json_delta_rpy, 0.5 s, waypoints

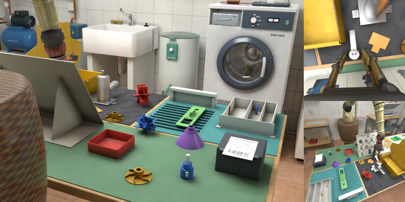R 692 72 29, 17 -6 -98, -30 -95 1, 54. Base. Camera -450 -507 491, 92 19 -34, 21 -98 2

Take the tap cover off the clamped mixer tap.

{"arm": {"position": {"x": 5.8, "y": -5.8, "z": 116.7}, "rotation": {"roll": -0.6, "pitch": -3.6, "yaw": 0.5}}, "base": {"forward": -0.1, "left": 0.1, "turn_left": 0.0}}
